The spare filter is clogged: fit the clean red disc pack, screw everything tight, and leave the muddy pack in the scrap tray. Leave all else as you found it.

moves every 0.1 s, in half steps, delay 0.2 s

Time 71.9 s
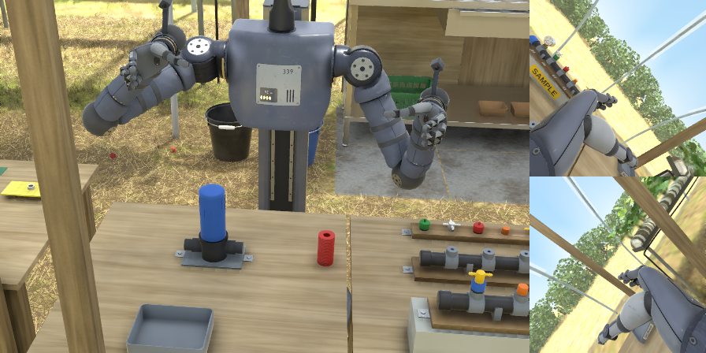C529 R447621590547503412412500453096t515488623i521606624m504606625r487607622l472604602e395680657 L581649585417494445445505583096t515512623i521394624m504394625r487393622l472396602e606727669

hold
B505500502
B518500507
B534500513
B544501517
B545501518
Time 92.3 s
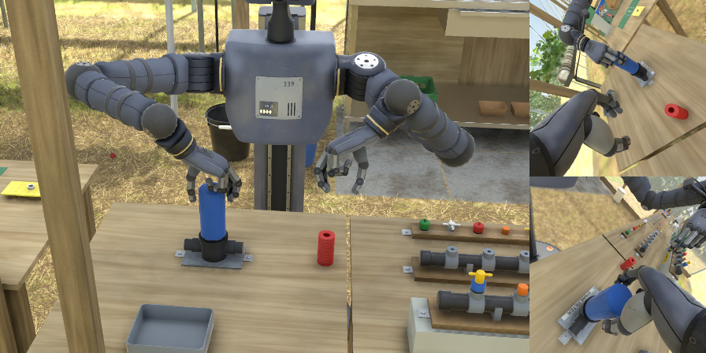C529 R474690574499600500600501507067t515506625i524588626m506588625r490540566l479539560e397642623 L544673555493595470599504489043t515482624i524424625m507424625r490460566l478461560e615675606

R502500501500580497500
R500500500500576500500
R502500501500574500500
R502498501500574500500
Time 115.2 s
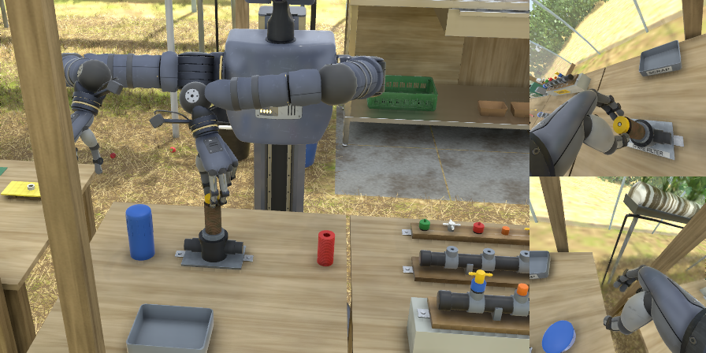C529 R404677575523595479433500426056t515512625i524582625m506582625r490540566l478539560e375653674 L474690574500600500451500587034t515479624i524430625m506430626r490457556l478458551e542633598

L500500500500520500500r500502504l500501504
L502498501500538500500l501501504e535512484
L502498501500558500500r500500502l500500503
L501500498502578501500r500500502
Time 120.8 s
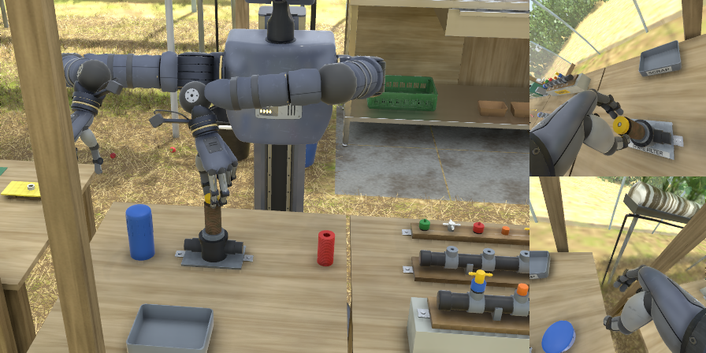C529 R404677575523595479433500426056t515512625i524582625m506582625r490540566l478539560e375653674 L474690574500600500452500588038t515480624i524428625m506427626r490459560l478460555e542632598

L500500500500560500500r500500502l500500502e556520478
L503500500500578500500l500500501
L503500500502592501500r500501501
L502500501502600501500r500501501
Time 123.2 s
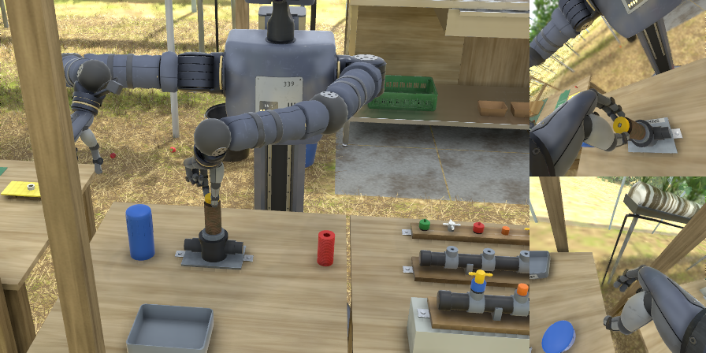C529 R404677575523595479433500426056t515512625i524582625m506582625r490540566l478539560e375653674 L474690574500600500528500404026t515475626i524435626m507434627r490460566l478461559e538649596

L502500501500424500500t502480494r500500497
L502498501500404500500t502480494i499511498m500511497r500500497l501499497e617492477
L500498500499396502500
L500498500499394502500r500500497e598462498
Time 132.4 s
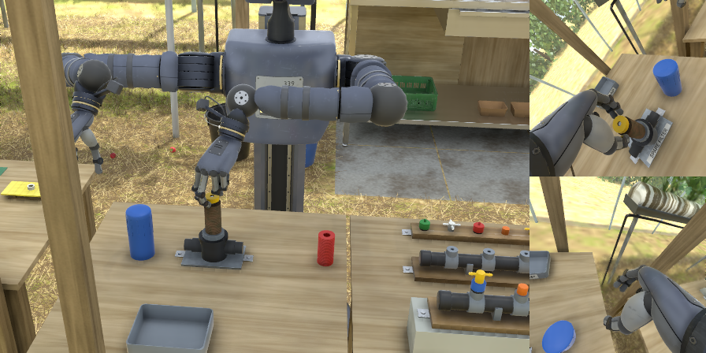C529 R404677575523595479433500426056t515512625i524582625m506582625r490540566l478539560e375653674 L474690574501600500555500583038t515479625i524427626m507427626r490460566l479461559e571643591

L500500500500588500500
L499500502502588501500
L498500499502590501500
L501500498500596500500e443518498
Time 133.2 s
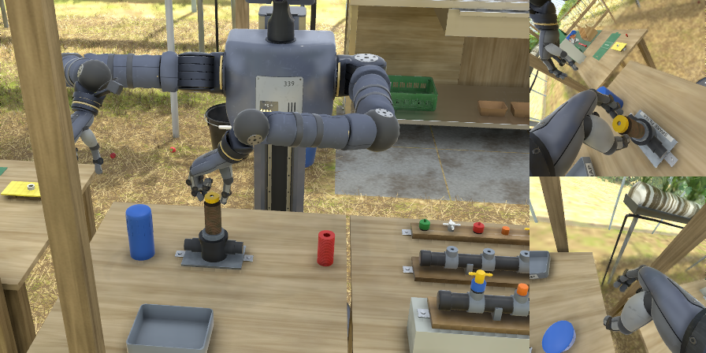C529 R404677575523595479433500426056t515512625i524582625m506582625r490540566l478539560e375653674 L475690573501600500592500460038t515479625i524427626m507427626r490460566l479461559e564657590

L500496500500570500500t500495500i500505500m499506500
L501500498500548500500t500487500i500512500m499513500
L501500498500528500500i500513500m499513500
L501500498498508499500t500497499i500500499m500500499
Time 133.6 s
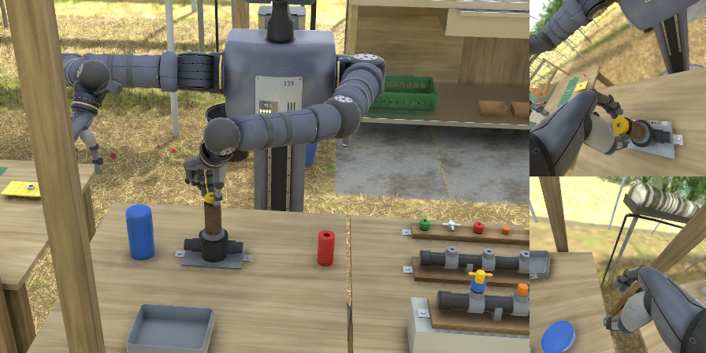C529 R404677575523595479433500426056t515512625i524582625m506582625r490540566l478539560e375653674 L474690574500600500540500408036t515479625i524428626m507428626r490460566l479461559e543650595

L501500498498492499500t501490496i499501498m500501497r500500498l500500498e512494497
L503502500500468500500t502481493i498505497m500505495r500500497e552498482
L500500500500444500500t502479493i498508497m500509496l501500497
L502498501500420500500t502478493i498511497m500511496r500500497l501499497
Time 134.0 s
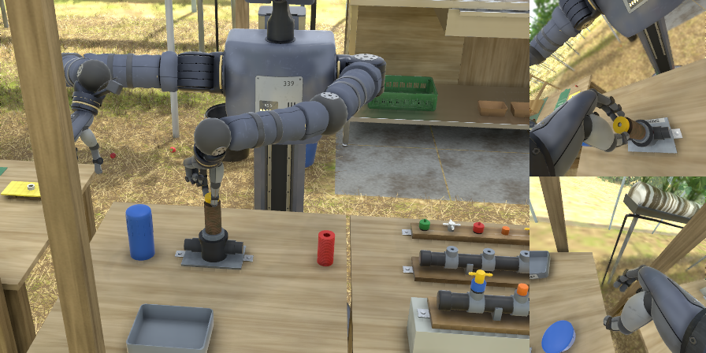C529 R404677575523595479433500426056t515512625i524582625m506582625r490540566l478539560e375653674 L474690574500600500531500405027t515474625i524433625m506433626r490460565l479461559e539649596

L502498501499402502500t502480494r500500497e621492478
L502498501499394502500l501499498
L500498500499394502500t502479494r500500497l500500498
L500498500499402502500e571436510
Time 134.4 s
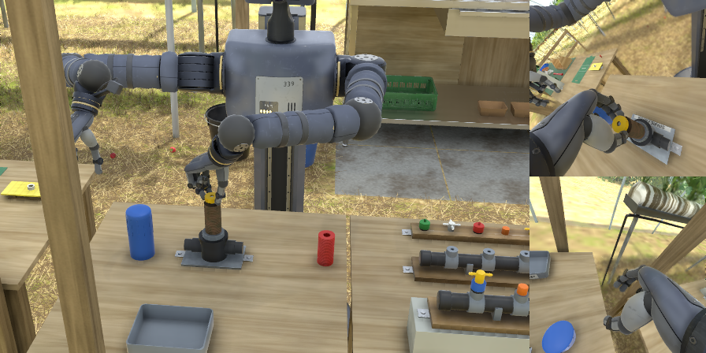C529 R404677575523595479433500426056t515512625i524582625m506582625r490540566l478539560e375653674 L474690573501600500570499429024t515472624i524433625m506433625r490460562l479461556e560649591

L500498500500412503500r500499497l500500498e542414518
L500498500502418501500
L500498500500420500500
L500500500500422500500r499499498l500499499
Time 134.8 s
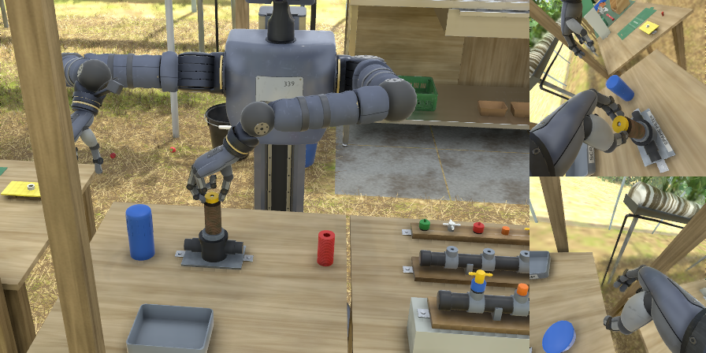C529 R404677575523595479433500426056t515512625i524582625m506582625r490540566l478539560e375653674 L474690574500600500600500503024t514472624i524434625m506434625r491460559l479460553e575637592

L500498500500422500500e455408541
L501498498500420500500e452438531
L501500498500418500500r500498499l500499499e455474515
L501498498500410500500
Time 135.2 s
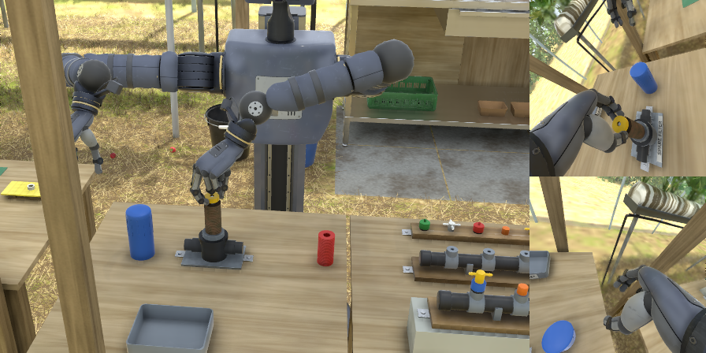C529 R404677575523595479433500426056t515512625i524582625m506582625r490540566l478539560e375653674 L474690574500600500586500551024t514472624i524434625m506434625r490459557l479460552e570617600

L500498497499398502500e429508503
L498498499499392502500e430552483
L498500499500394500500e431580474
L501502498500408500500e435584479
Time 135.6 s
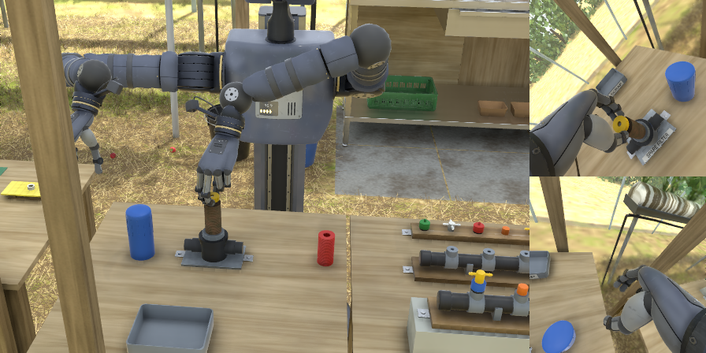C529 R404677575523595479433500426056t515512625i524582625m506582625r490540566l478539560e375653674 L474689574500600500528500596024t516473624i524434625m506434625r490457556l478458551e558614602

L500502500500426500500e444576487
L500500500501452498500e465554493
L503498500503476500500
L503496500e494512498
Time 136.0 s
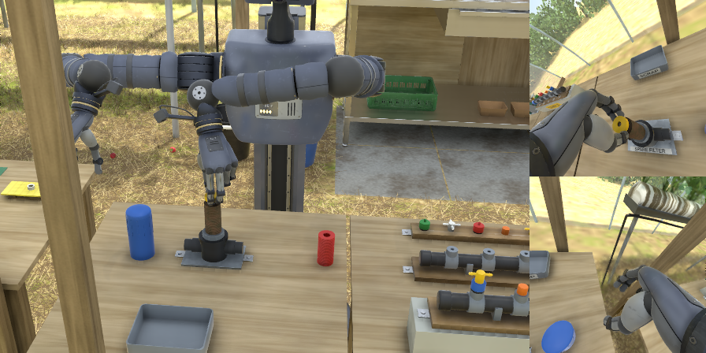C529 R404677575523595479433500426056t515512625i524582625m506582625r490540566l478539560e375653674 L474689574500600499461501592024t515473624i524434625m506434625r490457556l478458551e545630598

L502494501500498500500
hold
hold
hold
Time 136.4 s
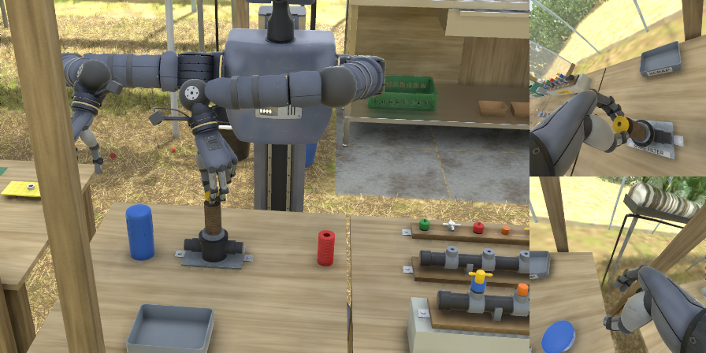C529 R404677575523595479433500426056t515512625i524582625m506582625r490540566l478539560e375653674 L474688574500600500451500587024t515473624i524434625m506434625r490457556l478458551e542634598

L500484500
L501466498500504500500t501478493m499509497
L506450499498512499500
L516444502495520496500
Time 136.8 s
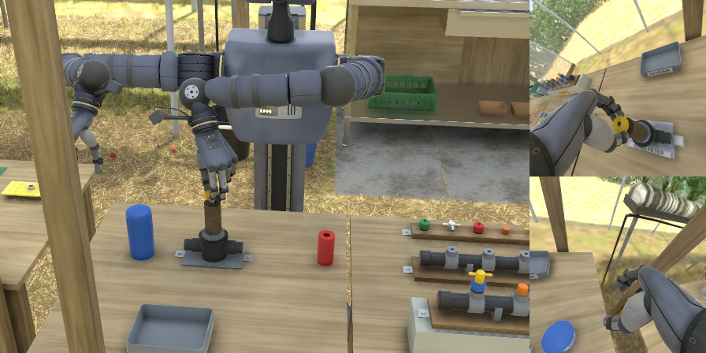C529 R404677575523595479433500426056t515512625i524582625m506582625r490540566l478539560e375653674 L474687574500600500451500587024t515473624i524434625m506434625r490457556l478458551e542633598

L548458504494526495500
R504500501 L582478503494528495500e598472488
R523500500 L604492500494530495500e618458499
R544498502 L611498501495532493500e627464506
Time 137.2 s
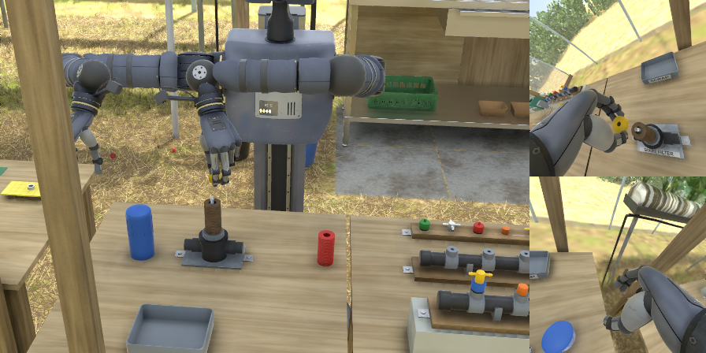C529 R404677575523595479433500426056t515512625i524582625m506582625r490540566l478539560e375653674 L479677574502600497464504593024t515473624i524434625m505434625r490457556l478458551e550627598

R570500504 L612502504495532493500e632484510
R593502505e506472454 L609502504495532493500e634500517
R604502503e511462440 L610502503495532493500e637510526
R607500503 L610502503495532493500e638528532
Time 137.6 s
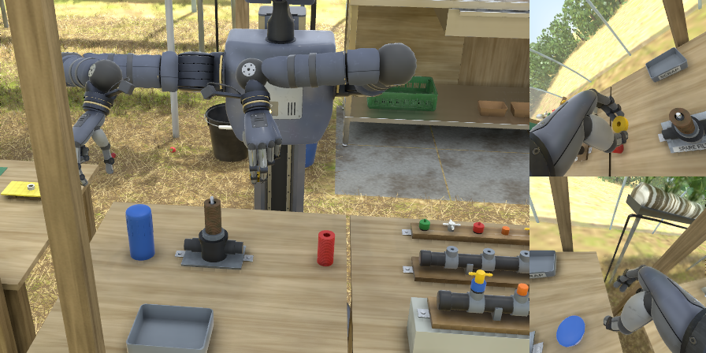C529 R413677576523595479433500426056t515512625i524582625m506582625r490540566l478539560e375651670 L502676574505599491487510599024t515472624i523434625m505434625r490457556l478458551e577621598

R609502507 L612502504495532493500
R609502507 L613502502495532493500
R607502506 L610502503495532493500
R607502506 L610502503495532493500
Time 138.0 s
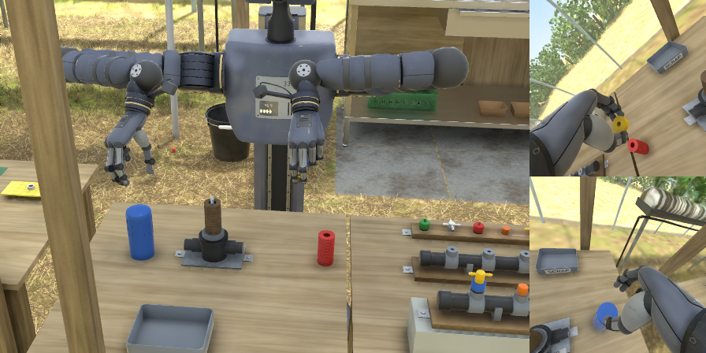C529 R436678577523595479432500426056t515512625i524582625m506582625r490540566l478539560e379642655 L526676574506599485512514598024t515472624i523434625m505434625r490457556l478458551e607626605

R607510503e563458407 L612502504495532493500e618552616
R601520501e569464412 L613502502494532495500e602554629
R578540495e561488426 L610500503494532495500
R551558490e545510443 L607500503495532493500
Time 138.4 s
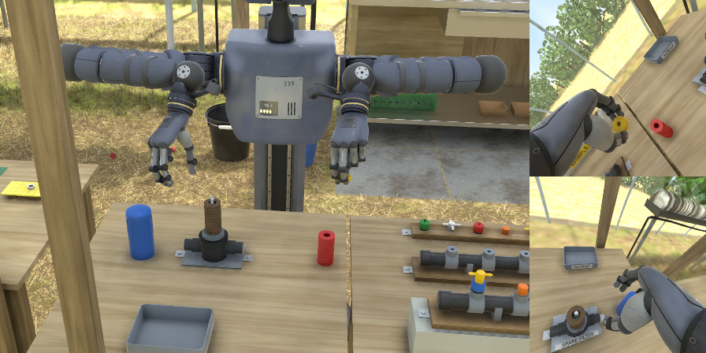C529 R459679578523595479433500426056t515512625i524582625m506582625r490540566l478539560e390634635 L550677574507598479536517592024t515472624i523434625m505434625r490457556l478458551e635637626

R528566487e527524460 L596500501495528493500
R516564487t500501500e518528471 L578500501495524496500
R509552489t500507500i500497500m500497500r500500499l501500499e514526478 L557500502495516496500
R506538492t500502500i500498500m500498500l501500500e508516486 L537502501498510496500
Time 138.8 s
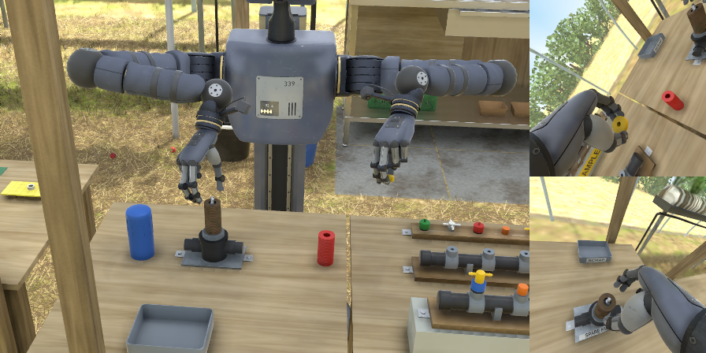C529 R472688576522595479432500426056t515512625i524582625m506582625r490540566l478539560e401634622 L571677575505597474555519582024t515472624i523434625m505434625r490457556l478458551e649649652

R504520495t500508499i500495500m500496500l500500499e506508492 L518502499500506497500
R501506498t500498500i500499500m500500501l500500501 L506500499
Rm500501500l500500501
Rt500502500i500496500m500496500l501500500
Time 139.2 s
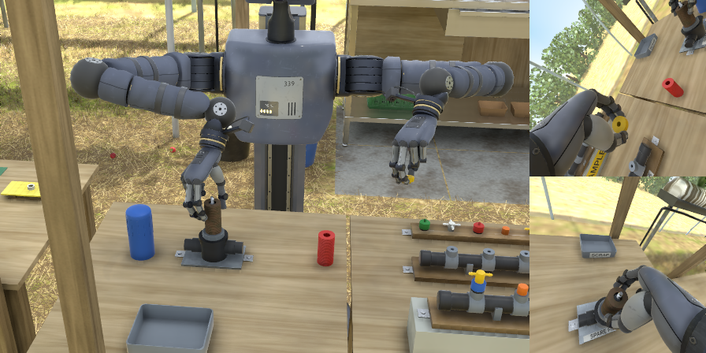C529 R474699574523595479433500426049t515516625i524580625m506580625r490540566l479539559e403638618 L582677575504596471564520574024t515472624i523434625m505434625r490457556l478458551e651653661

Rt500511500i500488500m500488500
Rt500512500i500488500
Rt500511500i500488500m500488500r500500501
Rt500502499i500499499m500499499
